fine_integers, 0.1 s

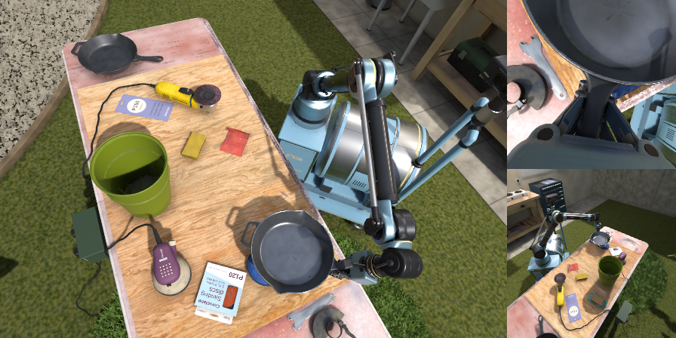R 6 795 78, 42 6 -91, 10 -100 -2, 6. Camera 264 1097 1082, 10 -48 -87, -93 -35 8
642,79506,7805,-30224,-1391,-6671,567

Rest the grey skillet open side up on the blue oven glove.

415,79449,6069,-29948,-1563,-7982,45
